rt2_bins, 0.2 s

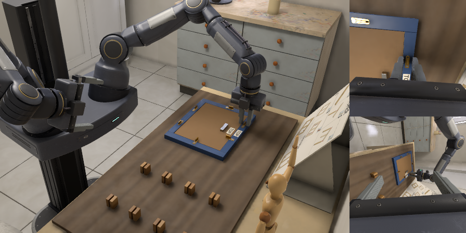R 373 -173 294, -10 88 -47, -6 47 88, 110. L 566 338 48, 0 1 -100, 99 12 0, 18. Base. Camera 1031 -653 794, -52 64 -56, 78 63 1

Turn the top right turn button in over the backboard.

0 128 128 128 128 128 128 0 128 128 128 128 128 128 254 128 128 128
